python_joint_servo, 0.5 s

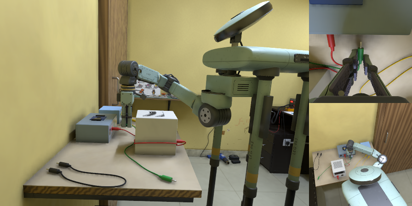R joints 77 105 -69 117 -67 101 -120, 610 -101 51, 1 0 -100, -25 -97 0, 11. Torso joints 593. Base. Camera 747 804 307, -28 -95 -17, -96 27 4
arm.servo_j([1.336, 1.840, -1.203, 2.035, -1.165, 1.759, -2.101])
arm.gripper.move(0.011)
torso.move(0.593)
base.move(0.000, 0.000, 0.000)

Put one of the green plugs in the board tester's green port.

arm.servo_j([1.322, 1.838, -1.213, 2.009, -1.179, 1.762, -2.123])
arm.gripper.move(0.000)
